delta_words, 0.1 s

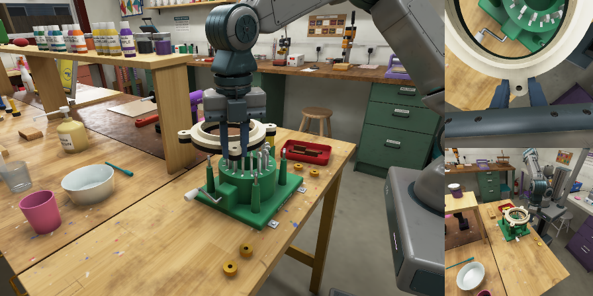R 14 239 467, -1 100 0, 99 1 12, 26. Camera 1312, -2 44 90, 100 4 0

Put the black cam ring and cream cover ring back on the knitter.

R right 39 down 7 away 36 tipaway 1 close 25
